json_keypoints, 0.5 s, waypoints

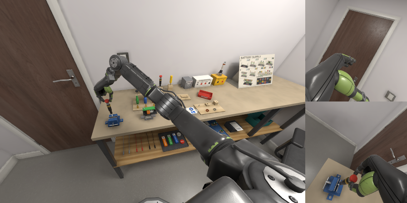R 611 15 1038, 1 1 -100, 34 94 1, 13, tips 17 27 124, 15 64 126, 7 45 69, -10 41 62, -21 41 56. L 413 274 1334, 78 -61 -16, -62 -68 -40, 96, tips 15 12 123, 21 -106 124, 4 -106 125, -13 -107 122, -28 -104 102. Base. Head -25 39. Camera 101 -33 1388, 70 -32 -63, -42 -91 0
{"right": {"points": [610.5, 14.0, 1157.7, 605.7, -0.6, 1037.5, 616.9, 30.2, 1037.8], "thumb": [17.3, 26.8, 124.2], "index": [15.0, 63.9, 126.0], "middle": [6.7, 45.1, 69.2], "ring": [-10.2, 41.3, 62.0], "little": [-21.4, 40.6, 56.0]}, "left": {"points": [319.4, 347.0, 1353.6, 376.9, 234.7, 1310.7, 448.3, 313.2, 1357.6], "thumb": [15.0, 12.0, 123.1], "index": [21.1, -105.6, 124.2], "middle": [4.0, -106.2, 125.3], "ring": [-12.6, -106.9, 121.5], "little": [-28.2, -104.4, 102.2]}, "base": [0.0, 0.0, 0.000], "head": [-0.429, 0.682]}

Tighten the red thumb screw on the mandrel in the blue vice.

{"right": {"points": [610.7, 14.0, 1157.6, 607.6, 4.1, 1037.5, 615.4, 25.3, 1037.7], "thumb": [1.5, 34.2, 124.5], "index": [30.3, 56.6, 125.2], "middle": [6.7, 45.0, 69.2], "ring": [-10.2, 41.3, 61.5], "little": [-21.6, 40.7, 55.2]}, "left": {"points": [319.7, 347.0, 1353.4, 377.2, 234.7, 1310.5, 448.5, 313.2, 1357.5]}, "base": [-0.1, 0.0, 0.000]}
